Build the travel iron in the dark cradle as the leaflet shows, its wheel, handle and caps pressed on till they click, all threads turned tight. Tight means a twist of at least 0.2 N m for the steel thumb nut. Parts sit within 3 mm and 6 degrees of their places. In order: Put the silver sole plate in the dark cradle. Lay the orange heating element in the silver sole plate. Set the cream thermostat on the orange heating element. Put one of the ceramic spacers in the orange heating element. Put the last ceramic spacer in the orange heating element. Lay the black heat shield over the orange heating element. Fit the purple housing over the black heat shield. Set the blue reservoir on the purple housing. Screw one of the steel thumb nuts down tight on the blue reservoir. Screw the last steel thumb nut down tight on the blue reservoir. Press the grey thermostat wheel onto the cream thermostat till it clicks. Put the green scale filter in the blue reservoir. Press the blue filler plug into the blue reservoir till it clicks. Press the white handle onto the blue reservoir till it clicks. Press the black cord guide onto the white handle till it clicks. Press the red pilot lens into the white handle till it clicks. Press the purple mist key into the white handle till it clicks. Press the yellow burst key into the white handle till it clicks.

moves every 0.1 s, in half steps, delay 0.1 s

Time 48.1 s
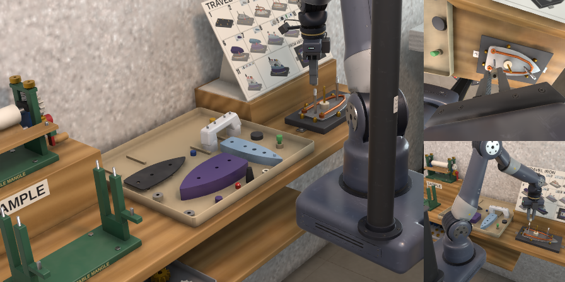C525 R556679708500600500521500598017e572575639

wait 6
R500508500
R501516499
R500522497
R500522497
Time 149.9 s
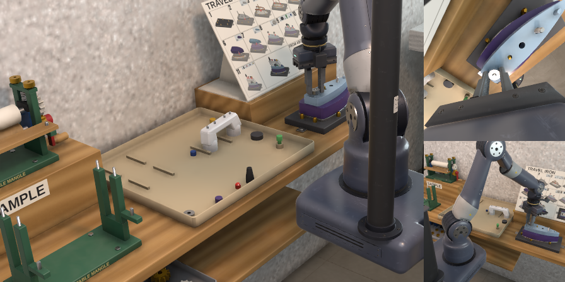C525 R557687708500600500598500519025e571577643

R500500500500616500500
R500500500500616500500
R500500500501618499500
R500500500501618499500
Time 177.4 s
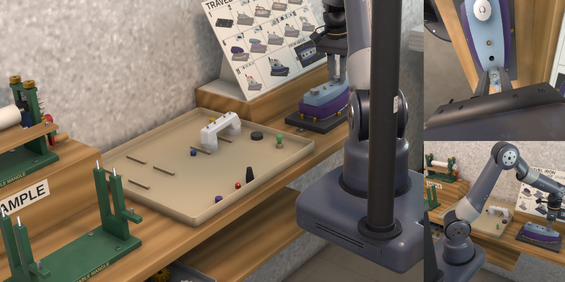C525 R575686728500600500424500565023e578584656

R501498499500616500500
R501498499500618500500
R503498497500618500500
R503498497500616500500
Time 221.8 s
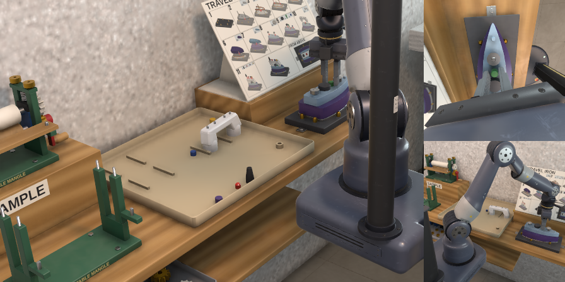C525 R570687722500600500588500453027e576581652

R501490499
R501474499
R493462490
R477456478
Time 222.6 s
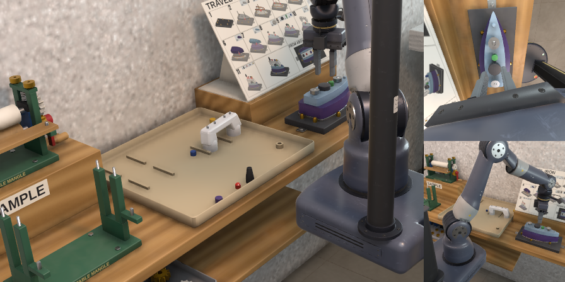C525 R565678717500600500588500453031e574577645

R453504457
R456504460
R460504467
R463504469
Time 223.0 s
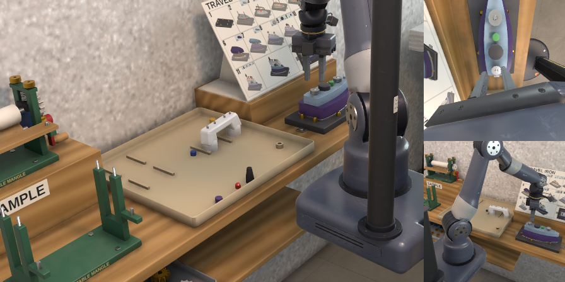C525 R556679709501600500588500453031e571575640

R453504462
R434506450
R419506440
R410508438
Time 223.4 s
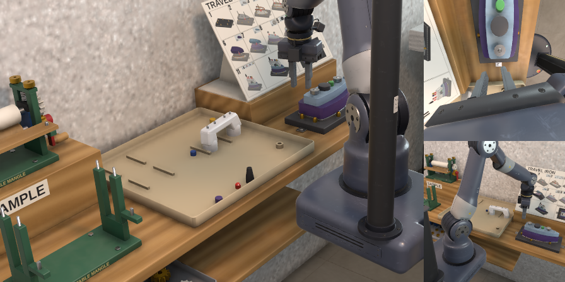C525 R545680701501600500588499453031e568573635

R407510440
R407508443
R404508446
R405508449
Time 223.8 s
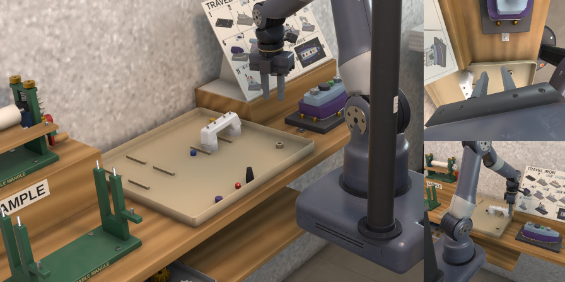C525 R525682688501600500588499453031e562573631

R402510452
R402508455
R399508458
R399508460
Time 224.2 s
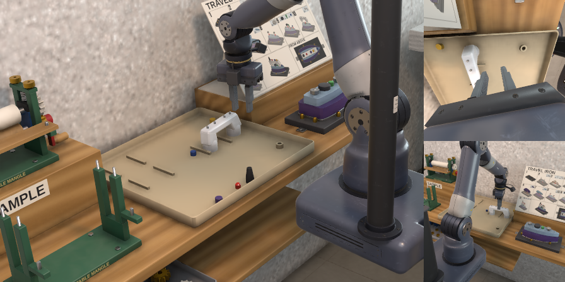C525 R503684677501600500588499453031e552575630

R399506463500500503500
R399504466
R412516473
R438540481
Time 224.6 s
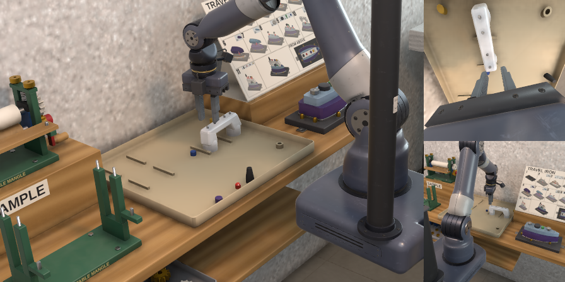C525 R481686668500600500588500453031e540580630

R466552489
R487548496
R500528500
R504512501
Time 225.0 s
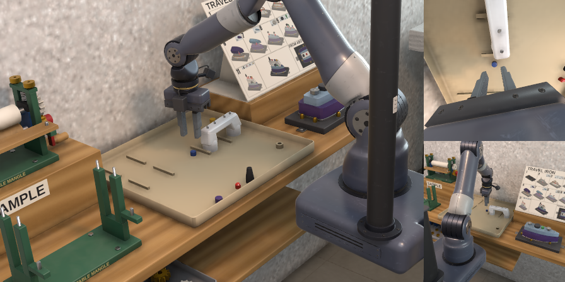C525 R471695665500600500588500453031e531586632

hold
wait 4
R503498500
hold
R504498501
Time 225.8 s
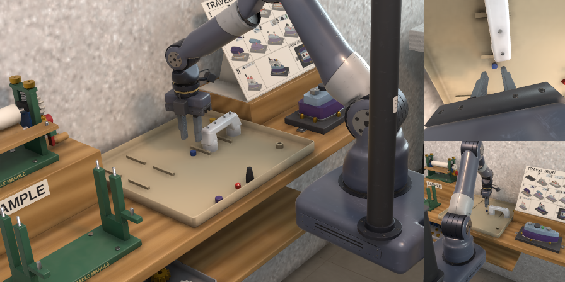C525 R472697665500600500588500453031e530587632

hold
R503498500
R501500499
R503512497
R504526499
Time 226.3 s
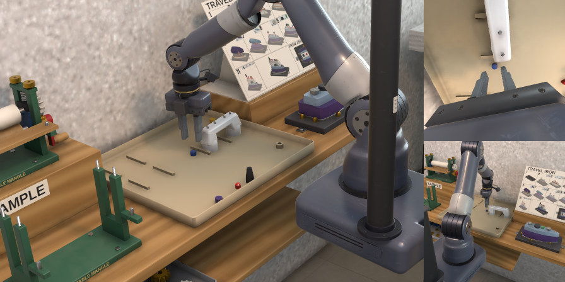C525 R472697666500600500588500453031e530587632

R503532500
R501532501
R503528500
R503522500
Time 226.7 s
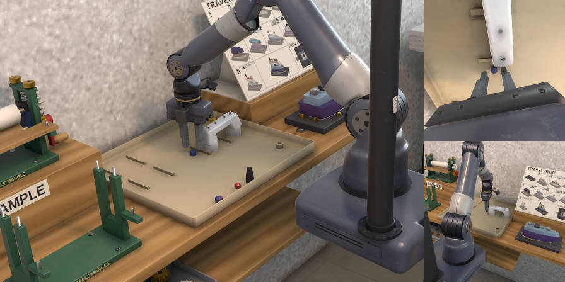C525 R472704665500600500588500453031e528589634

R503512500
hold
hold
R501498499500500500476
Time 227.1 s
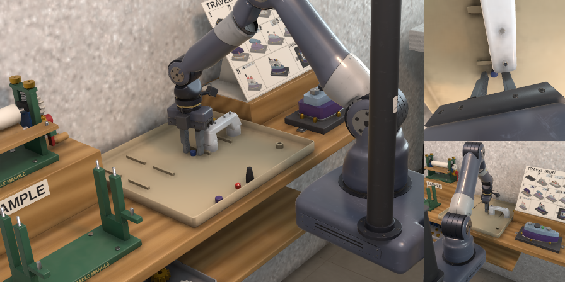C525 R472707666500600500588500453031e526591635

hold
hold
R501498501
hold
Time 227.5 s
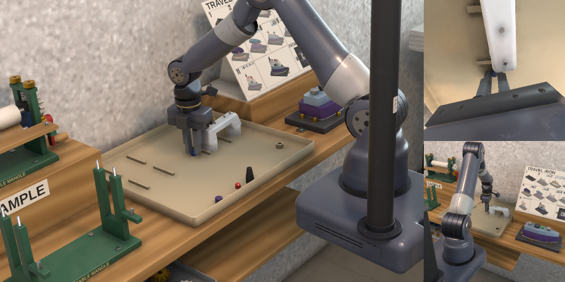C525 R472707665500600500588500453016e526591635

hold
hold
hold
R503482500
R503464500
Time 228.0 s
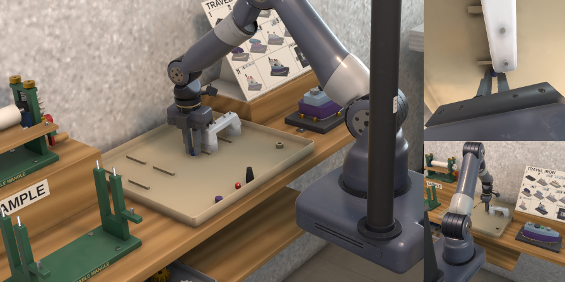C525 R472707666500600500588500453015e526591635

R503444500
R503432500
R503424500
R507426501
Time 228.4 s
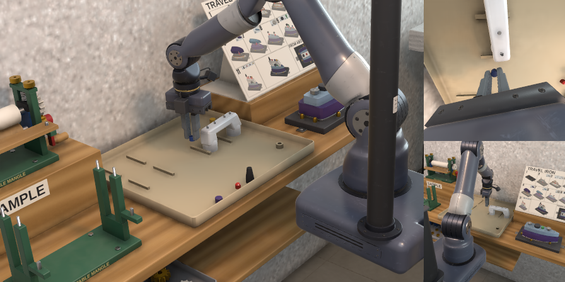C525 R472694666500600500588500453015e531586632

R526434508
R550448518
R577468527
R591486533
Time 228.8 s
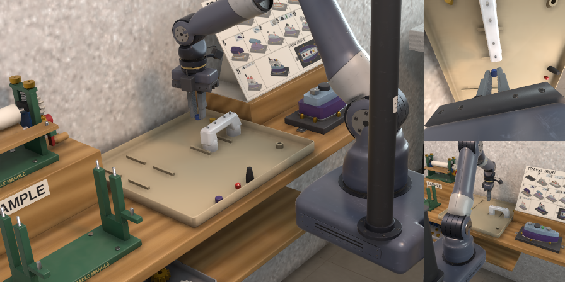C525 R479681668500600500588500453015e539580629

R581496531
R564498526
R548498519
R546496519
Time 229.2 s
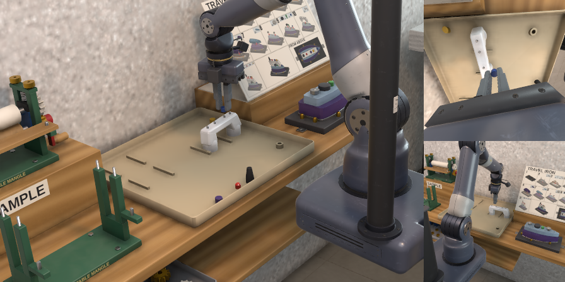C525 R495681675500600500588500453015e549576629

R564496529
R584496540
R597496547
R597496550
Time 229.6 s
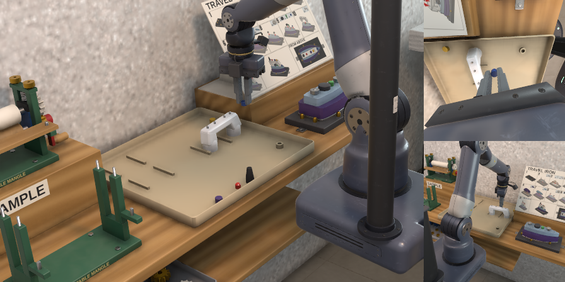C525 R510680682499600500588500453015e555574629

R597496552
R597496555
R596496557
R594494558
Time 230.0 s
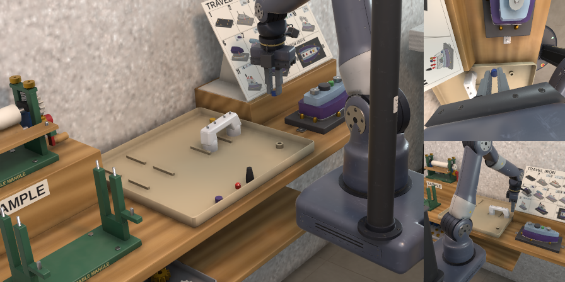C525 R531679694499600500588501453015e563573632

R593496560
R590496562
R589496564
R583496564
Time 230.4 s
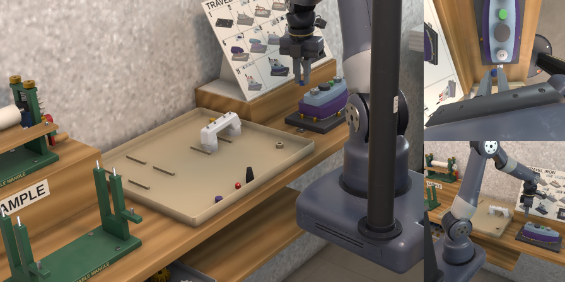C525 R551678707499600500588501453015e569574637

R567498551
R549498539
R539496532
R537496531500498500500
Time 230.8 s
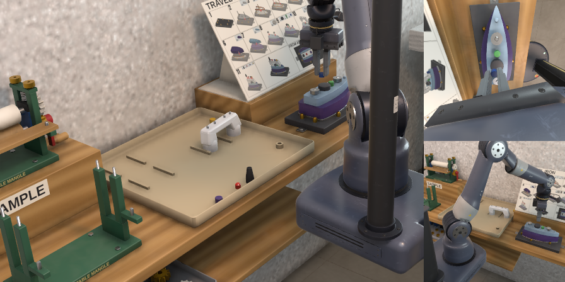C525 R564678718500600500588500453015e574577645

R550494543
R566494558
R566500558
R557510550
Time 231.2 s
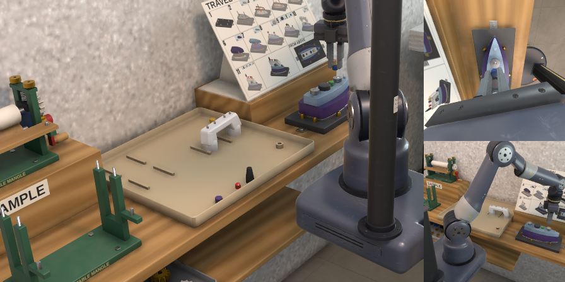C525 R576677729499600500589501454015e578581652

R534522531
R514528514
R501518501
R500506497
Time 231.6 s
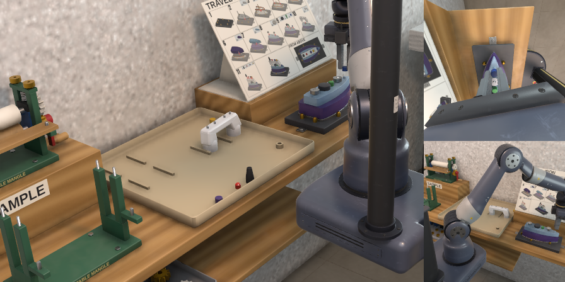C525 R582682735500600500589500454015e581586659

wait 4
R499500499
hold
R499500499
R499498499
hold
hold
hold
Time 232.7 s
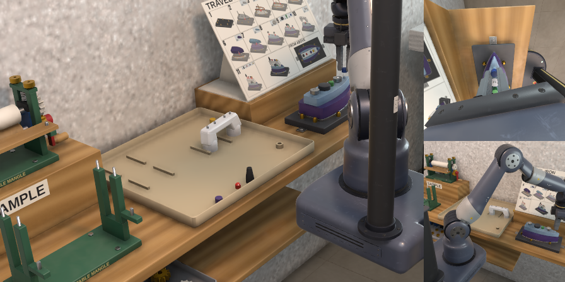C525 R582682735500600500589500454015e581586659

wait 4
R500506497
R500514497
R501518499
R500516500
R500514500
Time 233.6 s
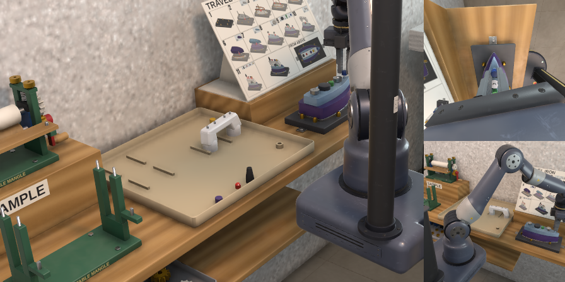C525 R582685735500600500589500454015e581586660

R500510497
R500506497
hold
hold
